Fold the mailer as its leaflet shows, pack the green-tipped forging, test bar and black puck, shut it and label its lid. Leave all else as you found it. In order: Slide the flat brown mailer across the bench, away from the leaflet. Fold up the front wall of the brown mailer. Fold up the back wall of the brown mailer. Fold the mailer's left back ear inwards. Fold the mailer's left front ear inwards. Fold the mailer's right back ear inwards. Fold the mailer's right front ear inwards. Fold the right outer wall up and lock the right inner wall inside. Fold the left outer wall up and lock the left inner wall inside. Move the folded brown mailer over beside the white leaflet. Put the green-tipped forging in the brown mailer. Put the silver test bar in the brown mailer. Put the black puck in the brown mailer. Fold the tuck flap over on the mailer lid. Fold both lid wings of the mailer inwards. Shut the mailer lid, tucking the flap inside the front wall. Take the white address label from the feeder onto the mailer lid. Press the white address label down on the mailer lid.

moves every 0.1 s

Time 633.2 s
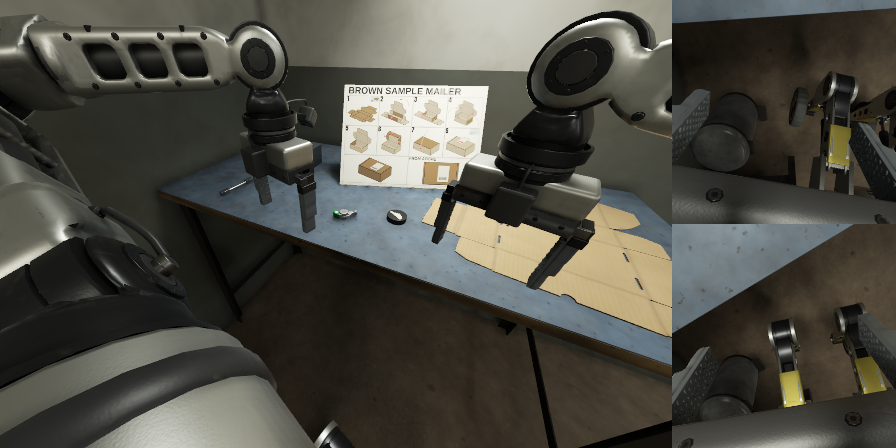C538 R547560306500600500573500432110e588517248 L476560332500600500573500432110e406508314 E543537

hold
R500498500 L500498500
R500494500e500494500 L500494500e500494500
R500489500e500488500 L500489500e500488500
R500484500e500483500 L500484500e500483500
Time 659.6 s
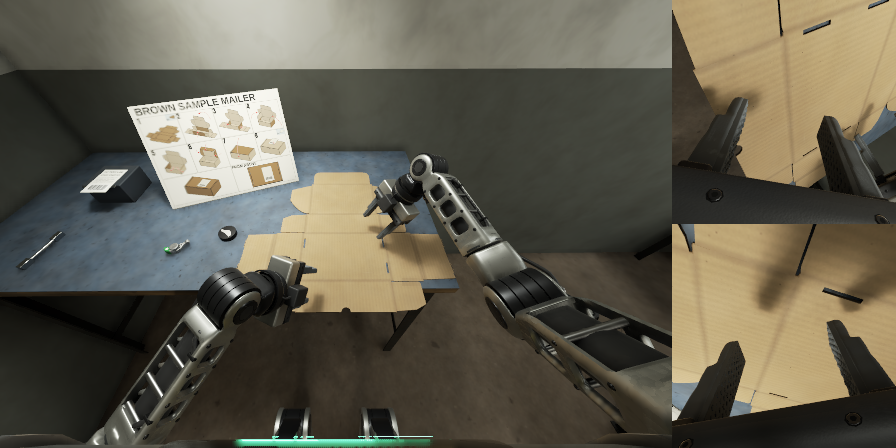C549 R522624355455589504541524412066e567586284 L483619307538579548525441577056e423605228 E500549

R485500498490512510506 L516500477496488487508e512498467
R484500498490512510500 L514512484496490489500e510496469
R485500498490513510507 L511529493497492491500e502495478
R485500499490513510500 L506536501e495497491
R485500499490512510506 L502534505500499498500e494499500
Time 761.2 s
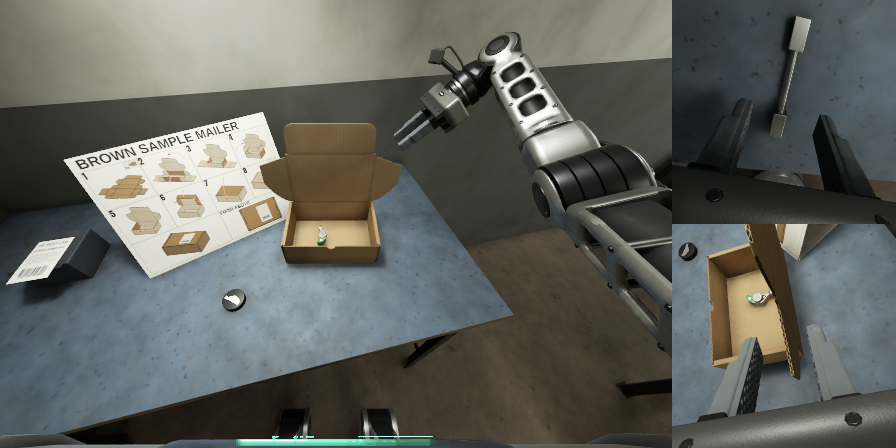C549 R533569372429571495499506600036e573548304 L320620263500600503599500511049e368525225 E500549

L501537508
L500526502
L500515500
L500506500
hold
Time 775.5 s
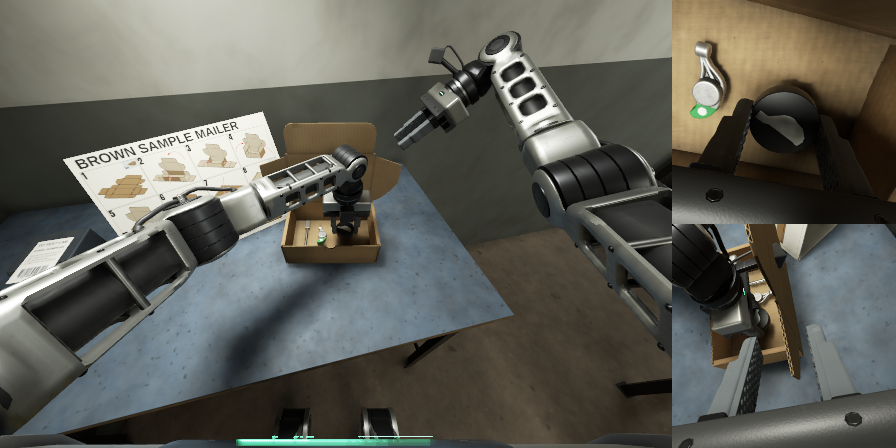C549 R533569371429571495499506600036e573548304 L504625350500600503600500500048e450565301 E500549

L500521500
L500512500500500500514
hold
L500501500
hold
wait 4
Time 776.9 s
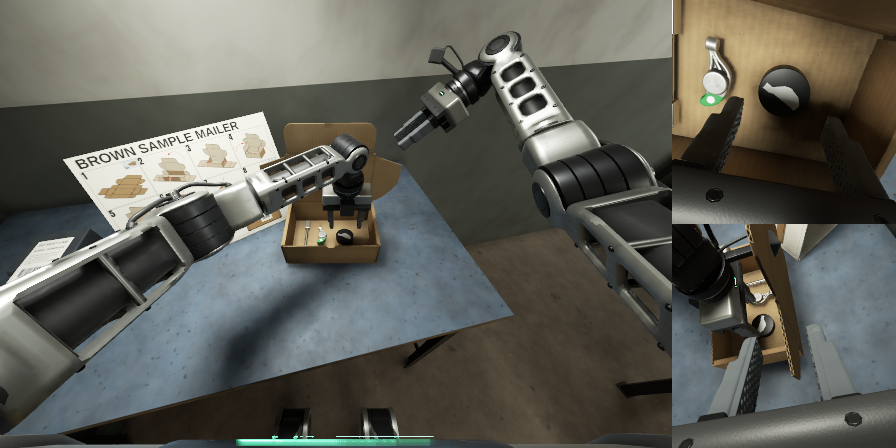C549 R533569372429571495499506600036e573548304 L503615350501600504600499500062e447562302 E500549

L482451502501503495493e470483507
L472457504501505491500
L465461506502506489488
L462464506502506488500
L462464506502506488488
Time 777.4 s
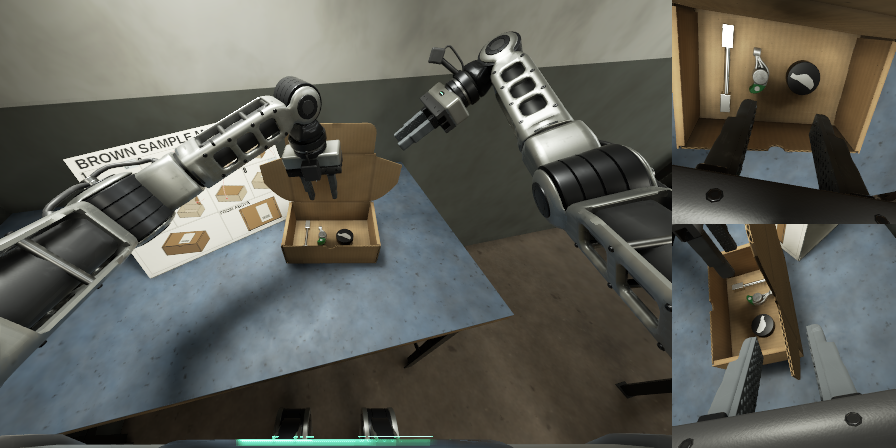C549 R533569372429571495499506600036e573548304 L488591352518598507598483491043e426556303 E500549

L462464506502507488500
L462463507503507487487
L462463508503507487500
L464464512503507487490
L470467523503508487500
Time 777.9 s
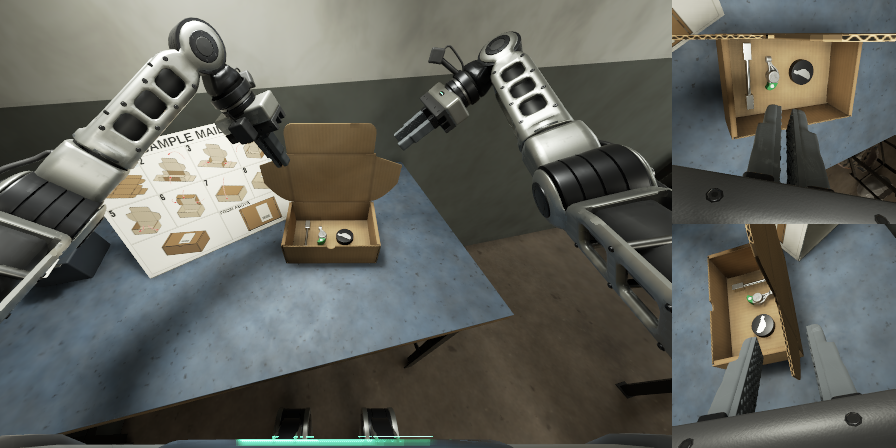C549 R533569372429571495499506600036e573548304 L468571356542591508589461477006e408552298 E500549

L477472534504509486494
L487480538505508488500
L494487538505507490500
L503491535504506492500
L522497526504504494500
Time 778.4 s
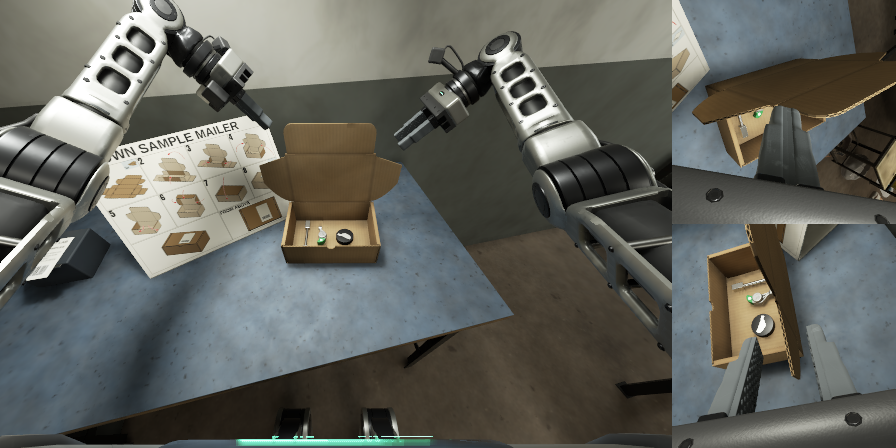C549 R533569372430571495499506600036e573548304 L461560375562579506574445461000e418541304 E500549

L539502517503503497500
L541506508
L533505502501500500500
L518504499
hold
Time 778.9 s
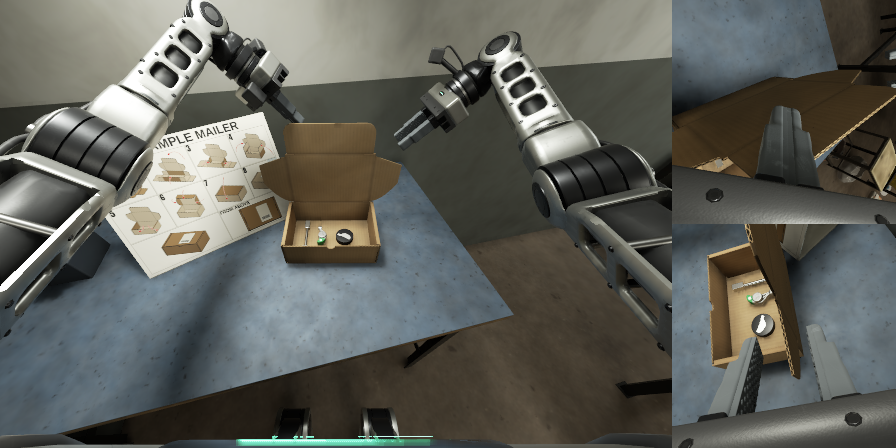C549 R533569372429571495499506600036e573548304 L478562379564576507571444458000e429540307 E500549

hold
hold
R493507500 L522500499
R484516499 L545500498
R477524498 L556500497
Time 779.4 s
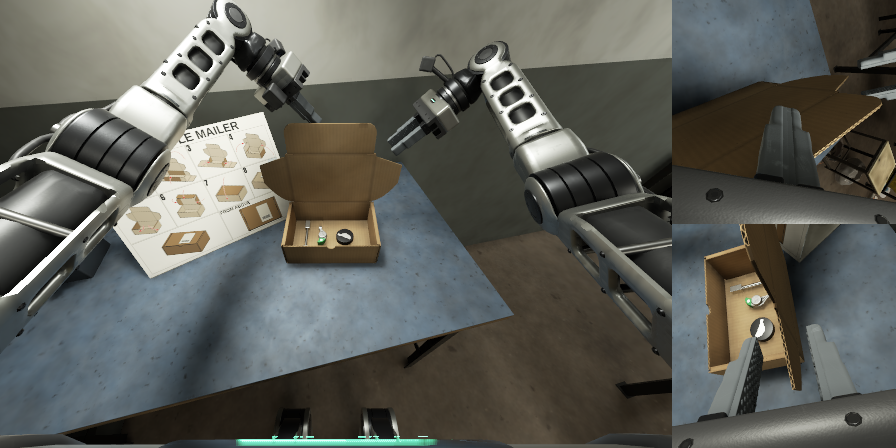C549 R529574371430571495499506600036e572550304 L490562379564576507571444458000e434540308 E500549

R474527498501501500500 L550500498
R474526498 L530500499
R478522498 L510499499
R484516499
R490510499
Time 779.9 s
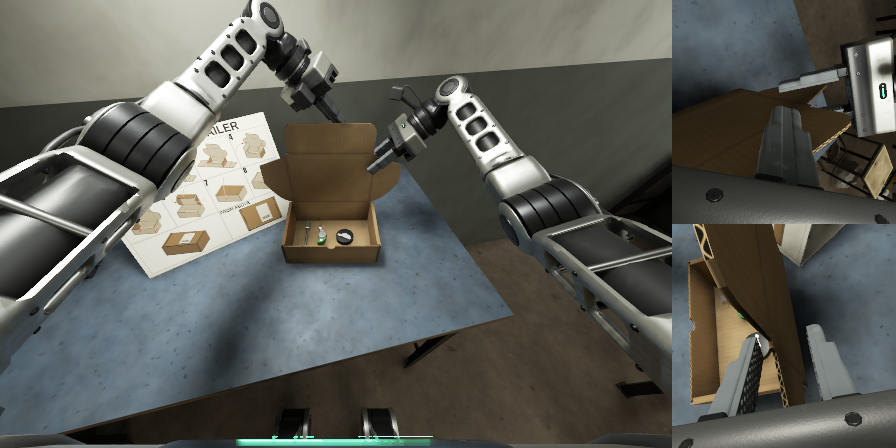C549 R517585370430571496500505600036e567559302 L501562378564576507571444458000e443539308 E500549

R496504500
R499501500 L501500500
hold
R500500500500500500464
hold
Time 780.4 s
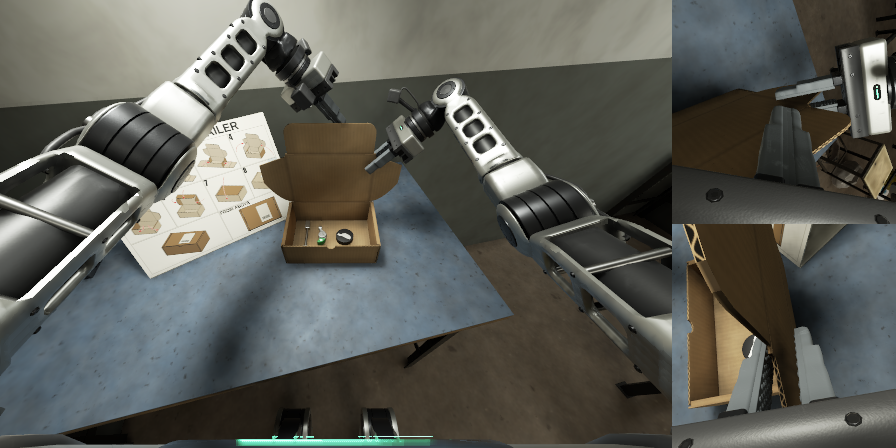C549 R517586370429571496500505600004e567559302 L501562378564576507571444458000e443539308 E500549

hold
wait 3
L500500499
L500500494e488506498
L499500487501501500500
L499500481504503501500
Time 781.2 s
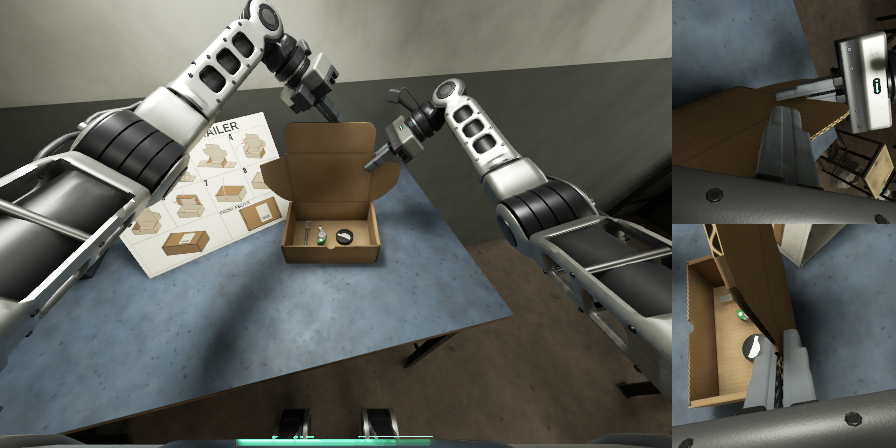C549 R517586370429571496500505600002e567559302 L501562375564576508571444457000e438541308 E500549

L500501476507504501500
L500505474508505501500
L500509474508506501500
L500514477508507501500
L500519480508507501500
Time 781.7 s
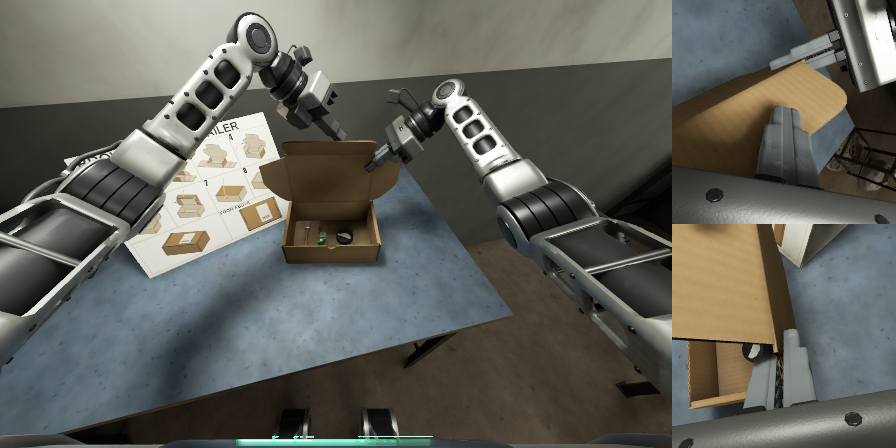C549 R516586370430571496499504600002e567560302 L501565363564576514568453443000e426554304 E500549

L501524484508507502500
L501527487508506502500
L500528493509506502500
L500528498508506503500
L500525502506505503500
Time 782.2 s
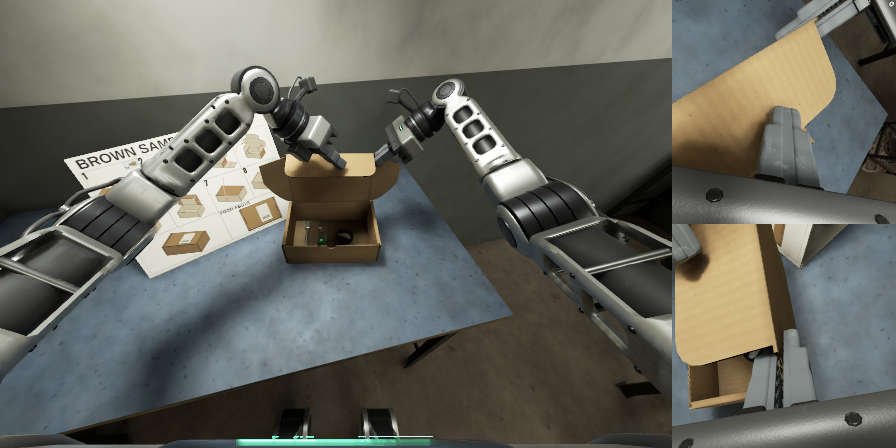C549 R516586370430571496499504600002e567560302 L501577358563575520562466429000e420563299 E500549

L500521504505504502500
L500513503
L500506502
hold
L500502501
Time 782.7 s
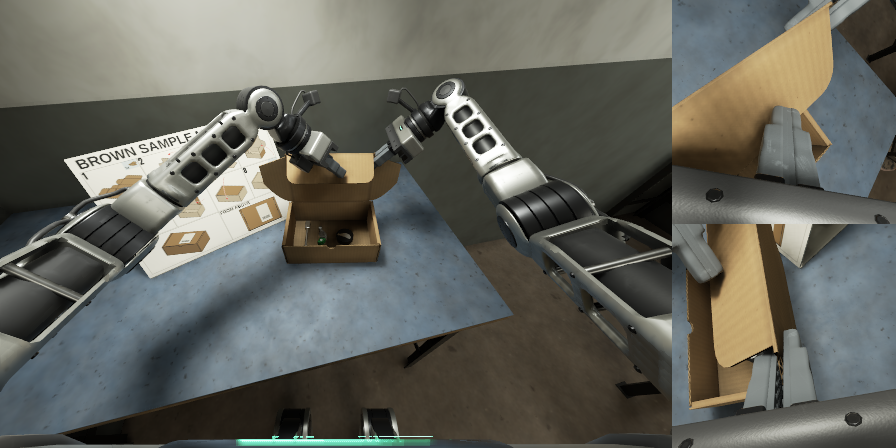C549 R516586370430571496499504600002e567560302 L501582358563575521560471425000e420565298 E500549

L500496499498499500500
L500489497495497500500
L500481498493496499500
L500476501492495498500
L500475505491494498500
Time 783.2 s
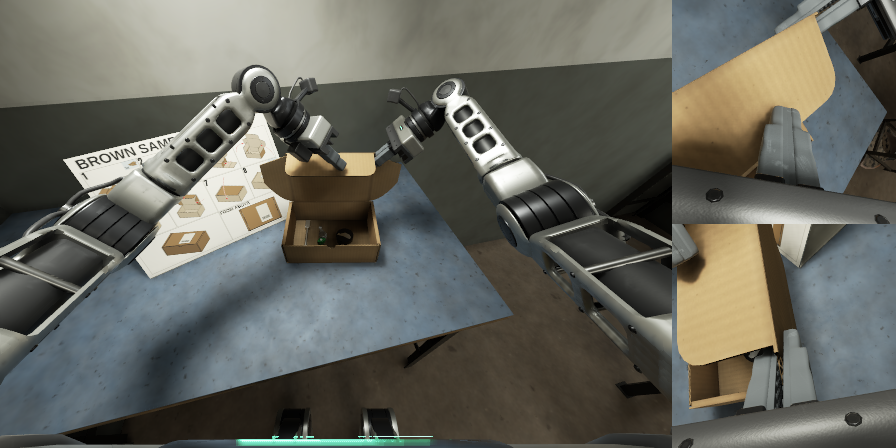C549 R517586371429571496500505600002e567559302 L501574357563575517563463432000e421562300 E500549

R500500499499500500518 L497475508491495498500
L482476510495497499500
R500500500 L465478509500500500500e482484500
L456484509504506500500
R502500500 L456492508506511500510
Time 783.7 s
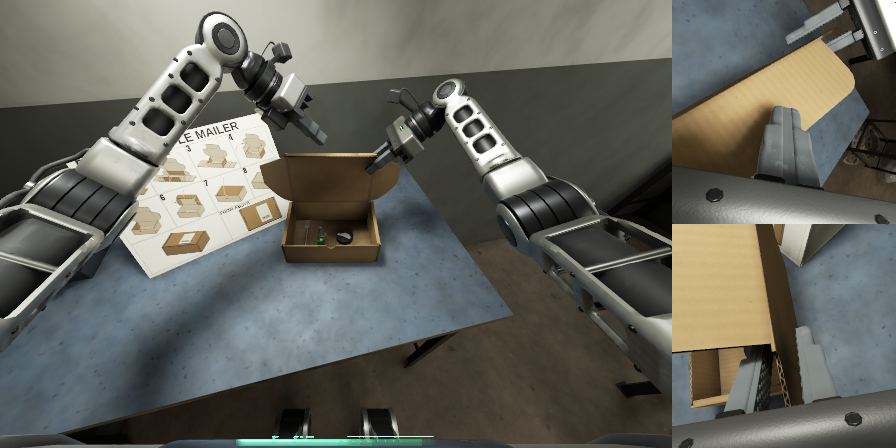C549 R517586370430571496500506600020e567559302 L489563362564575514563458435000e417554301 E500549

R516502500500500499500 L461500508507514500507
R530503500500500497504 L464504507508515500500
R537503500500500497500 L466505507509515501500
R534503500500500497500 L467505506509515501506
R521502500 L466505507509515500500
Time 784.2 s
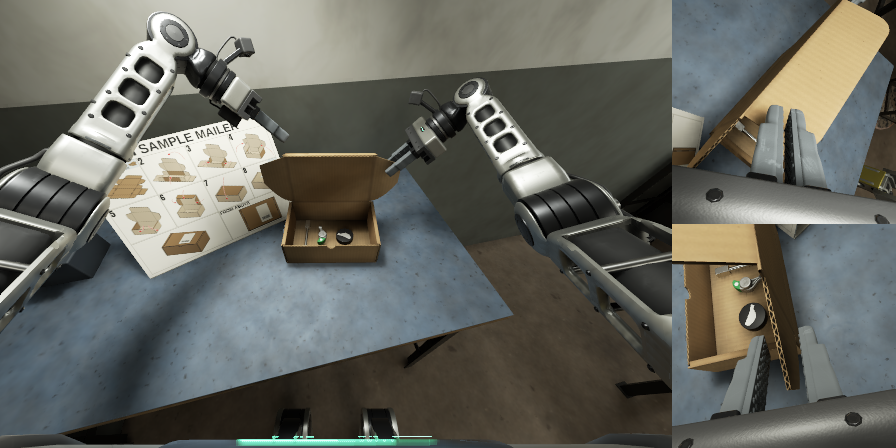C549 R531587370432574496500506600024e573558301 L468564366567574507543470415013e410552299 E500549

L466505507509515500508
R500500500 L466505506509515501500
L467505506508515501506
L467505506508515500500
L469508506509515500505
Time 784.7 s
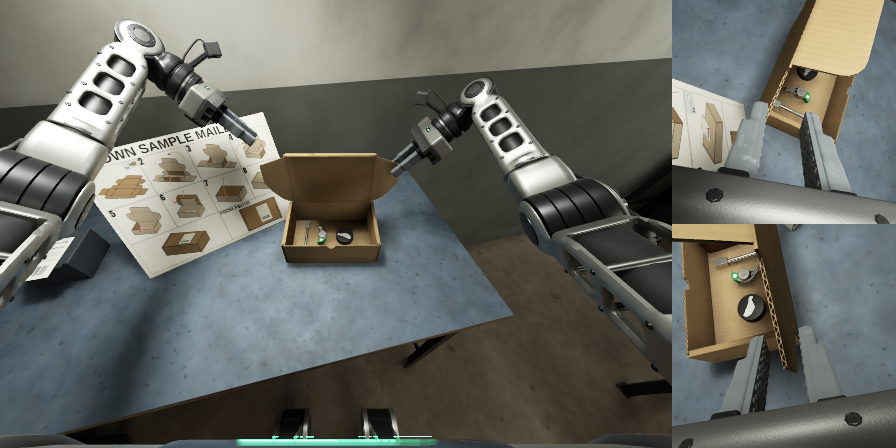C549 R533588370433574496500506600024e573558301 L450567369568573500517484403027e410547300 E500549

L479516505508514501500
L492523504507512501504
L506525502
L515523500502502501500
L512513500
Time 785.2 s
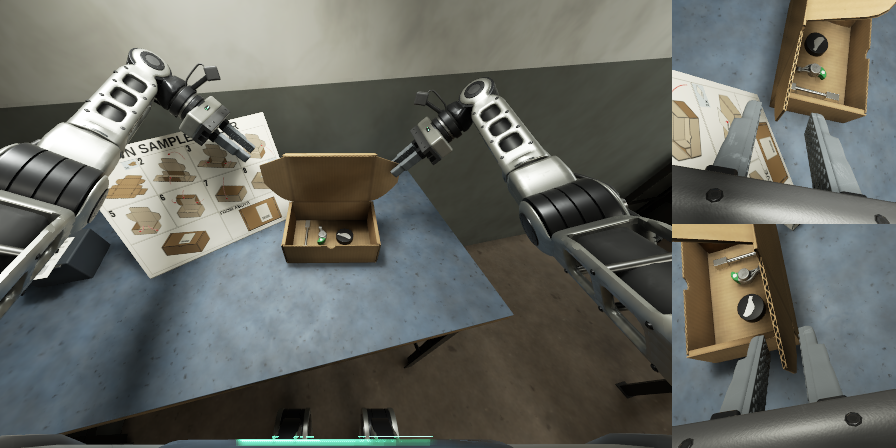C549 R533588370433574496500506600024e573558301 L448578371567574496500494400036e414547302 E500549

L504504500500500500500
hold
hold
R500500501500499500500 L508509500
L516518499
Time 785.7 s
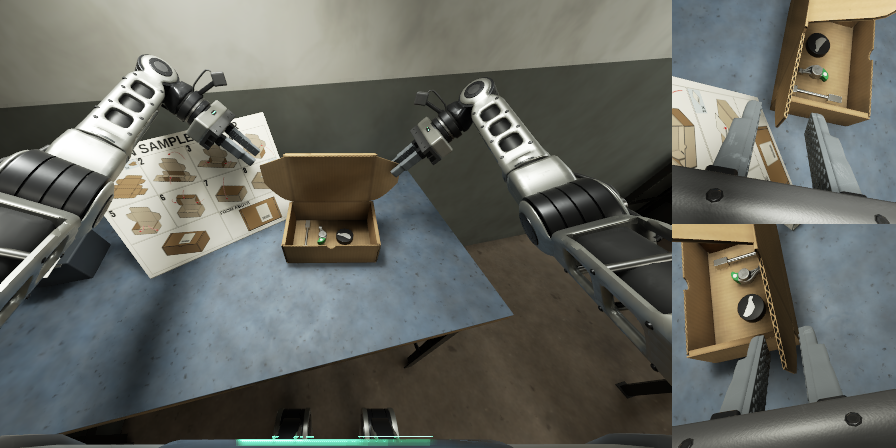C549 R533588370433574495500506600024e573557302 L450580371567574496500494400036e414549302 E500549

R499500502500499500500 L519522499
L517520499499500500500
R500500501500499500500 L511512499
L504504500
hold
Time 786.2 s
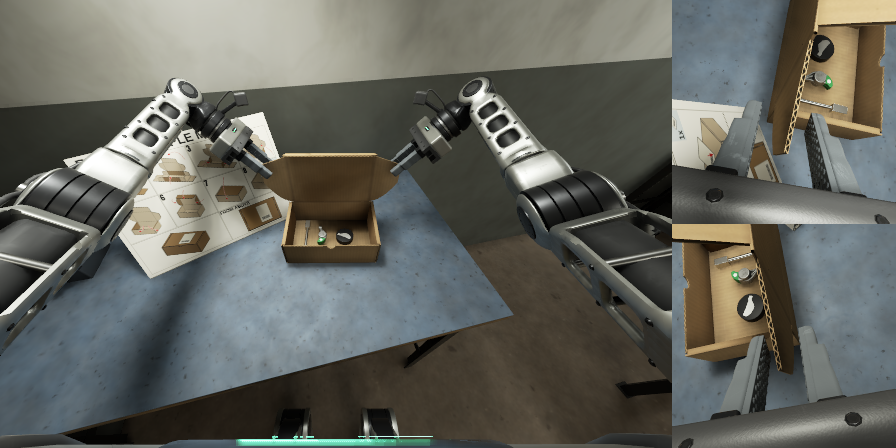C549 R533588371433574494498506600024e572556302 L457588370567574495500493400036e417554301 E500549

R500500500500500500476 L500499500500500500464
hold
hold
hold
hold
hold
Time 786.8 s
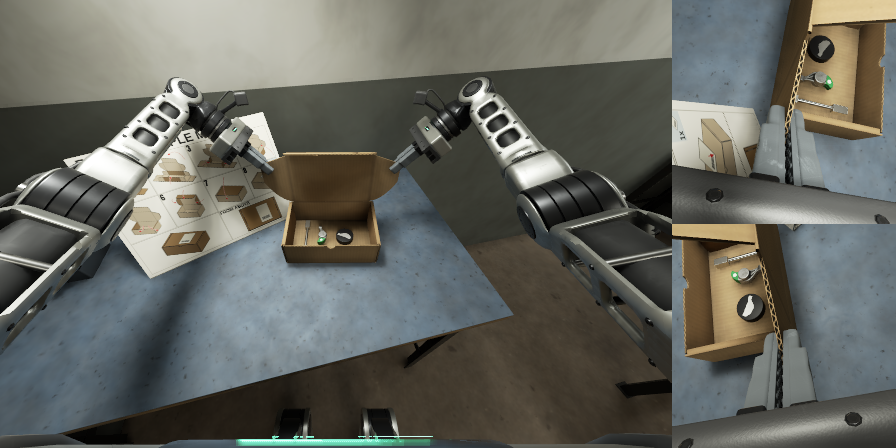C549 R533588371433574494498506600002e572556302 L457588370567574495500494400002e417554301 E500549

R500500499500501500500 L500500500500499500500
R499500498500505499500 L500500499500495500500
R499500496500509499500 L500500497500490501500e481512488
R499500494500513499500 L500500495500486501500
R498500493499517499500e521522481 L501500493500483501500
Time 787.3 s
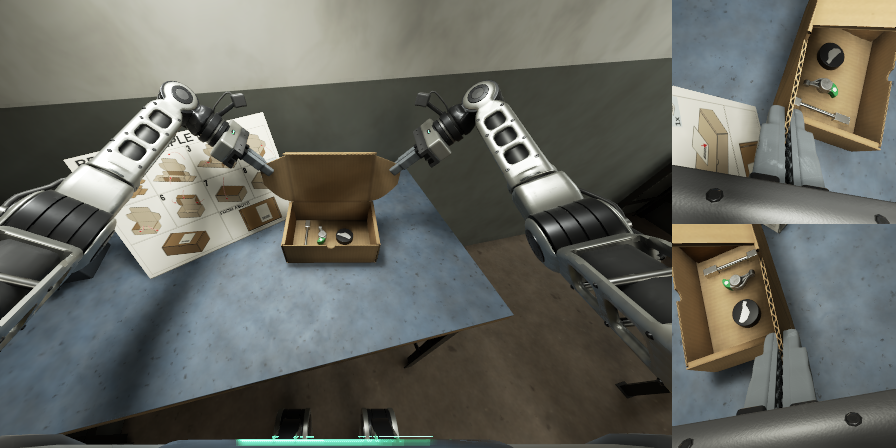C549 R532588369434575506515506599002e577563298 L457588369566575507516494402002e410559296 E500549

R498500492499518499500e520520481 L501500492500482501500
R498499492499518499500 L502500492499482501500
R497499493499519499500 L502499493499482501500
R496499494499519499500 L503499493499482501500
R496500494499518499500 L504499493499482501500
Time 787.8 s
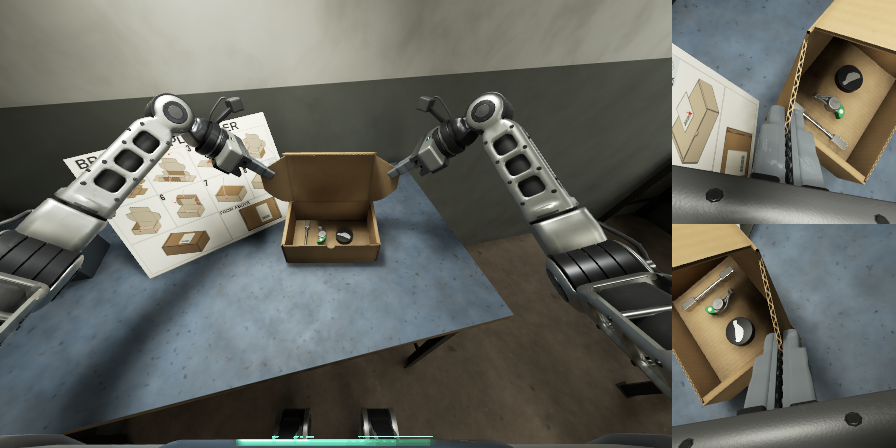C549 R531587365441576528548505588002e585573288 L458587365558576529549495413002e400566286 E500549

R496500494500518498500 L505500493500481501500
R496500493501518499500 L505500493501482501500
R496501492502518499500 L505501492502483501500
R495501491503518500500 L506502492503483500500
R495502490504518500500 L506502491504482500500
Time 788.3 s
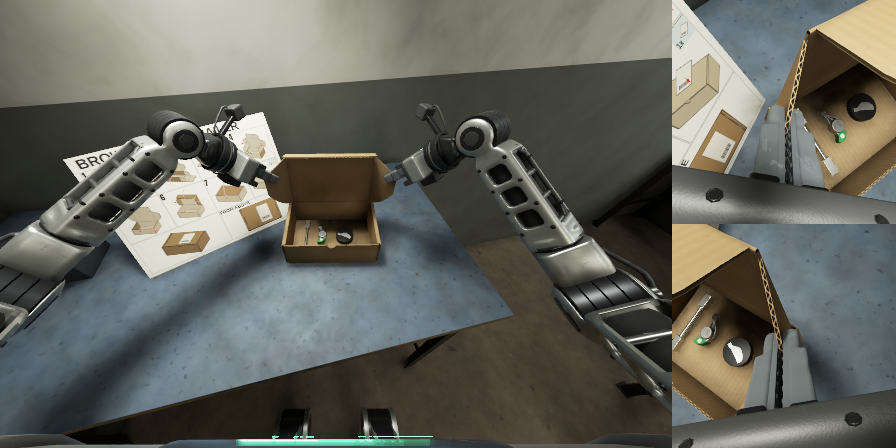C549 R529588361455574550575501566002e588579281 L461588361544574550576499435002e395569279 E500549

R495502490505517500500 L506502490505483500500
R494502491505517500500 L506503490505483500500
R494502492505518501500 L506503491505483499500
R494503493505518501500 L507503492505483499500
R494503493505517502500 L507503493505483498500
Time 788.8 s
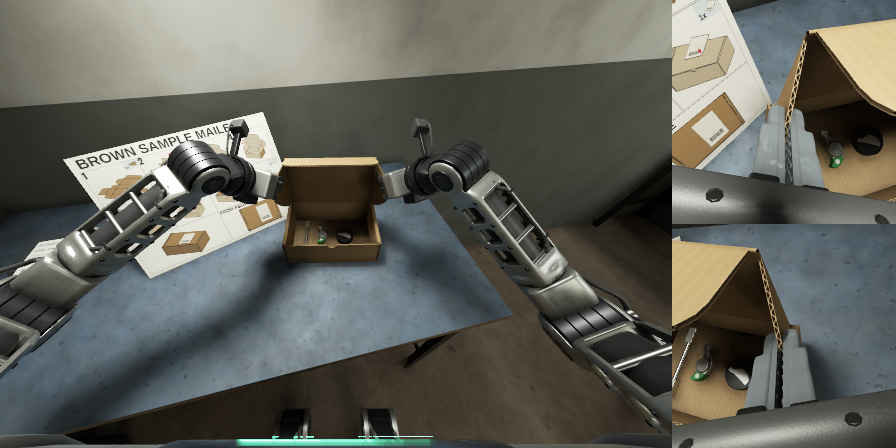C549 R526589356474567569593496538002e585587275 L464589356524568569593504464002e397576276 E500549

R494503493505517502500 L507503493505483498500
R494504493506517502500 L507504492506484498500
R494505492507516503500 L507506492508485497500
R494506491509515503500 L507507491509485497500e515517493
R495507491509514503500 L506508491510486497500
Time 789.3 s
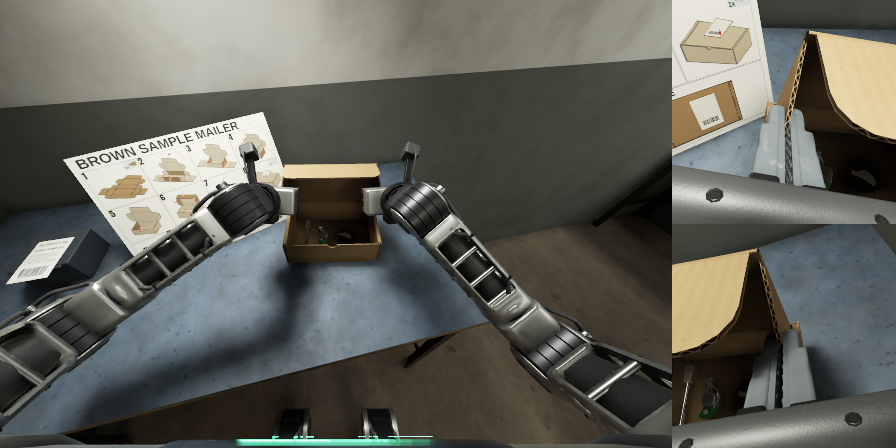C549 R522591352495555583600499507002e576595268 L467591352504555583600502494002e405585273 E500549

R496508491512511503500 L505510490512489497500
R497510490514509503500 L504512489514491497500
R499512489516506502500 L502514489516494498500
R500513489517502501500 L501515489517498499500
R500514490517501500500 L500517489517500500500
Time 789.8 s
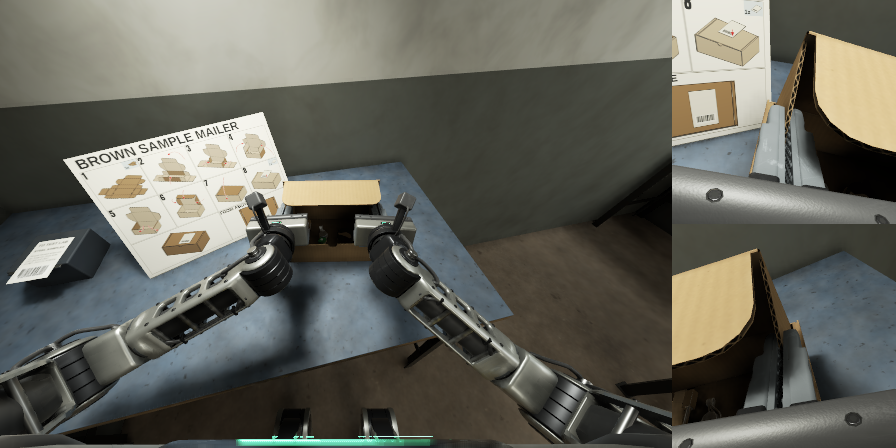C549 R521597346502527596600503496002e574602253 L469597346496527596600497505002e408594262 E500549

R500514491517501500500 L499517490517500500500e496506479
R500513493515500499500 L499516491514500501500
R500510494511500499500 L500513493511500501500
R500505497506500499500 L500509496506500500500
hold
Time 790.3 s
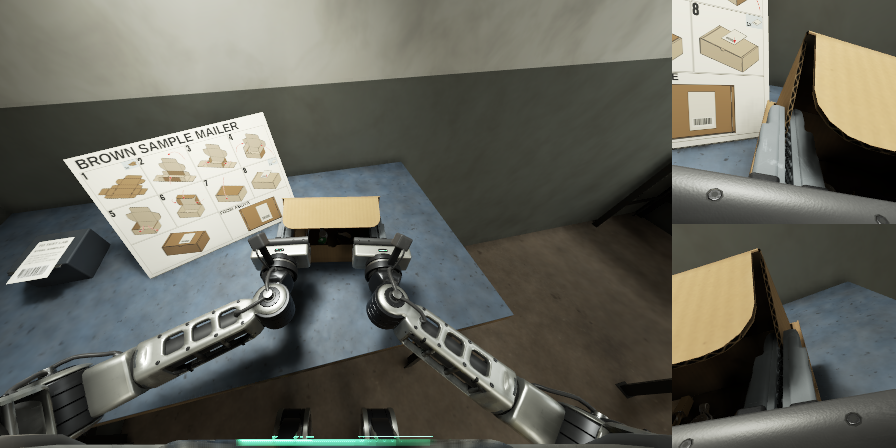C549 R521603343502506600600503497002e575603243 L469602343496506600600496505002e408596254 E500549

hold
hold
R500500500499500500512
hold
hold
hold
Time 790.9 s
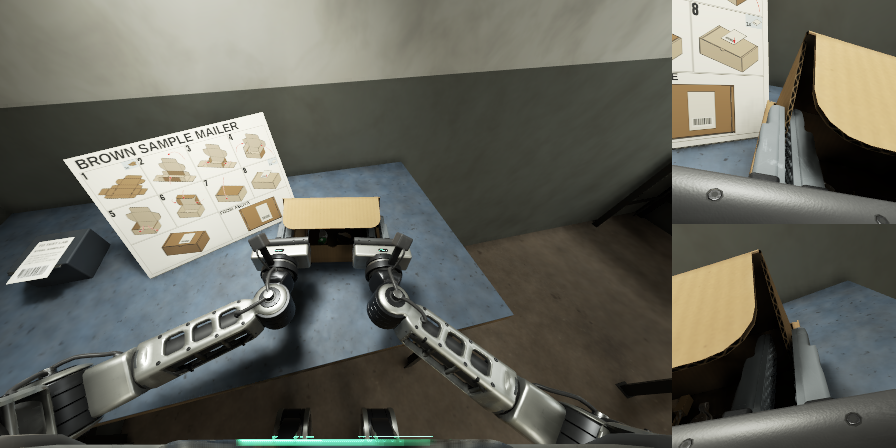C549 R521603343502507600600503497014e576603243 L469602343496506600600496505002e408596254 E500549

R500499493
R499498480e505500489
R503498474497500501493e511498485
R511497478491499502500 L499502500
R518496487486497503495
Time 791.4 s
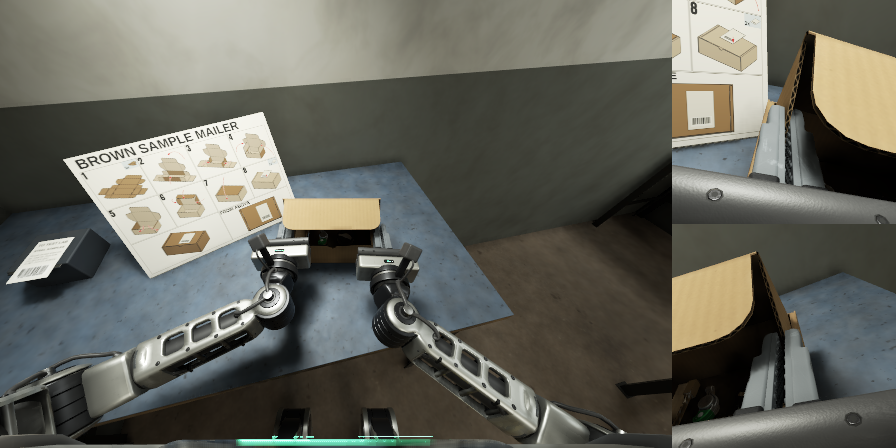C549 R523601334502513599600505498004e580602238 L469602343496506600600496504002e407596254 E500549

R522496496484497503500
R521496502483496503500
R520496505483496503500
R516496508483496504500
R512496510482496504500
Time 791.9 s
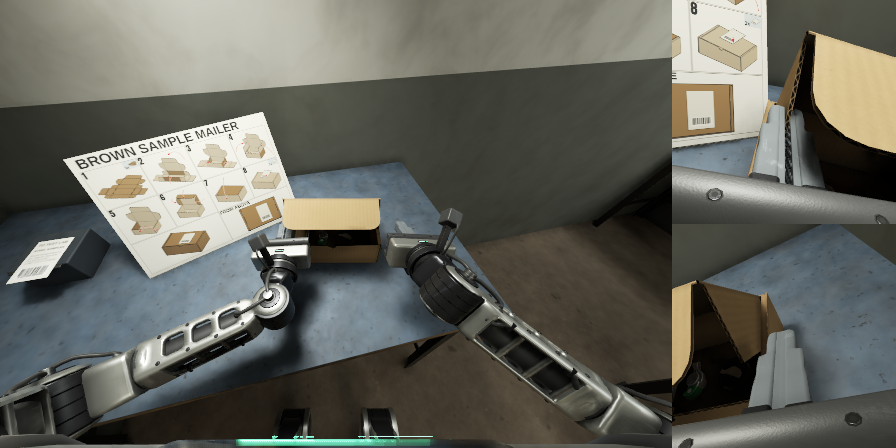C549 R534599335493543590599511503000e593595244 L469602343496506600600496504002e407596254 E500549

R508496512482496503500
R504496514482496503500
R501496516482496504500e501486535
R499495517482496504500
R499495518482496503500
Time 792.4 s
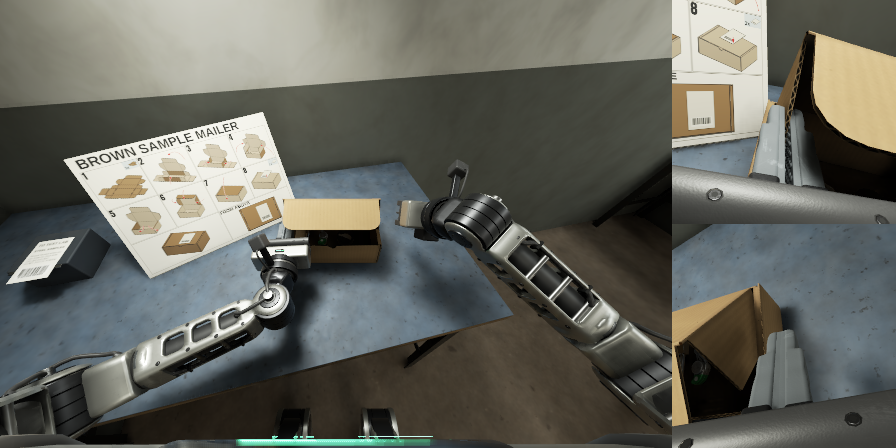C549 R536597343484569571598518505000e595588261 L469602343496506600600496504002e407596254 E500549

R498495518482496504500
R497495517482496504500
R495496517482496503500
R490496518483496503500
R481498519483496504500
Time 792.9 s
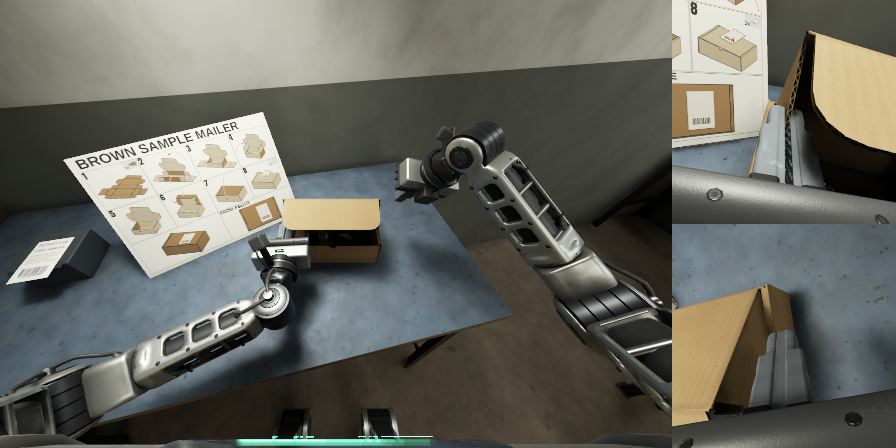C549 R534594353474587543596526505000e587580280 L469602343496506600600496504002e407596254 E500549

R470500517484497503500
R459503515487497502500
R452504514489498502500
R449505514490498502500
R452506512490498502500
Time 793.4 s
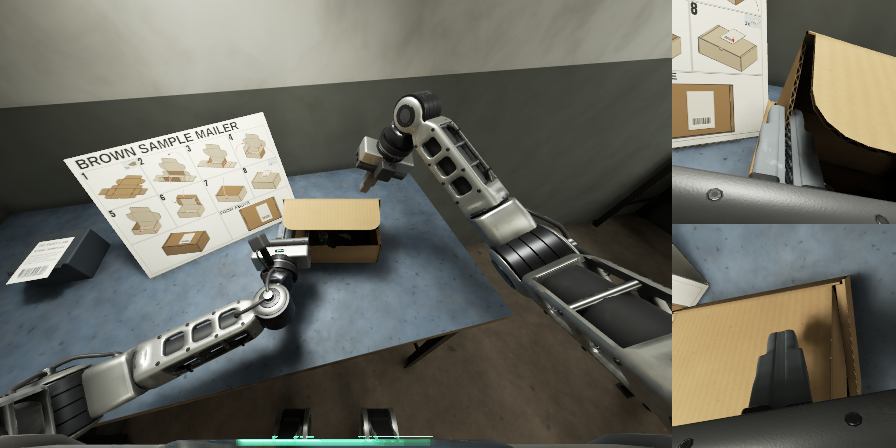C549 R511595361468593518595532503000e566572296 L469602343496506600600496504002e407596254 E500549

R457508508491498502500
R469510502494499502500
R485512495
R497511492 L499502500499499500512
R500508492500500500500
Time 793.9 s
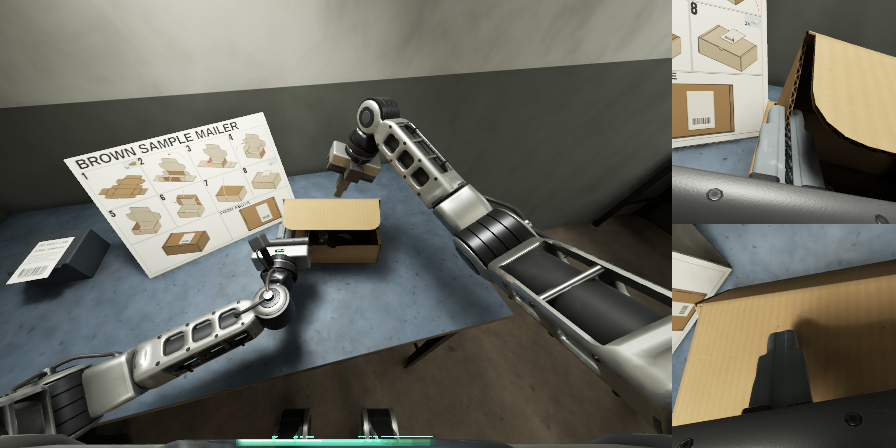C549 R498600361466594509594534501000e554570299 L469602343496506600600496504013e407596254 E500549

R500506495 L500500493
L501498480
L499497473497501498494
R501502498 L496495476494503494500
L492494484491504491488
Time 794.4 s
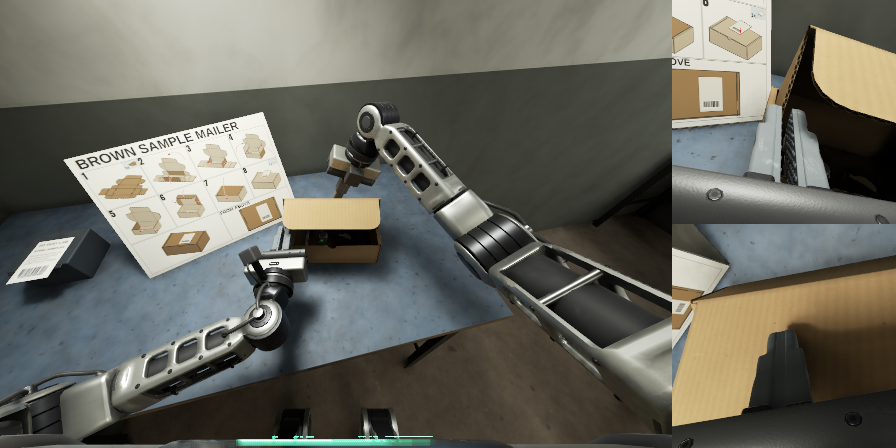C549 R498601360465593509594535501000e555571298 L468601333498511599600492503006e404596248 E500549

L491494493488504489500e478486499
L490494498487505487500
L490494500488505487500
L490494500488505487500
L490494500487505487500
